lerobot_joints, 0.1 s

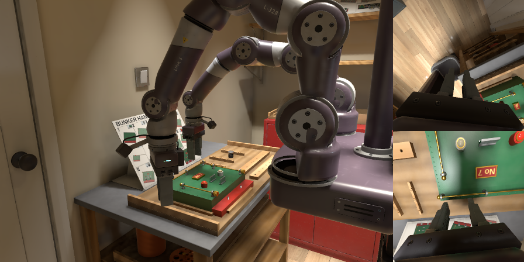R joints -4 45 24 67 0 45 -1, 547 -160 126, 0 0 -100, -9 100 0, 44. L joints 16 -3 50 104 0 30 -147, 345 271 181, 0 0 -100, 76 -64 0, 22. Torso joints 775. Base. Camera -60 744 494, 53 -81 -24, -84 -54 -3
{"right_j1.pos": -3.6, "right_j2.pos": 44.8, "right_j3.pos": 23.6, "right_j4.pos": 66.7, "right_j5.pos": -0.2, "right_j6.pos": 45.0, "right_j7.pos": -1.4, "right_grip.pos": 47, "left_j1.pos": 16.4, "left_j2.pos": -3.0, "left_j3.pos": 49.5, "left_j4.pos": 103.5, "left_j5.pos": 0.1, "left_j6.pos": 30.0, "left_j7.pos": -146.6, "left_grip.pos": 23, "t1.pos": 775.2, "forward.pos": 0.0, "left.pos": 0.0, "turn_left.pos": 0.0}

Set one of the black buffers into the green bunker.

{"right_j1.pos": -4.0, "right_j2.pos": 45.3, "right_j3.pos": 23.3, "right_j4.pos": 66.1, "right_j5.pos": -0.5, "right_j6.pos": 45.5, "right_j7.pos": -0.8, "right_grip.pos": 47, "left_j1.pos": 16.9, "left_j2.pos": -2.3, "left_j3.pos": 49.5, "left_j4.pos": 102.8, "left_j5.pos": 0.3, "left_j6.pos": 30.1, "left_j7.pos": -147.3, "left_grip.pos": 23, "t1.pos": 775.2, "forward.pos": 13.7, "left.pos": 19.9, "turn_left.pos": 0.1}
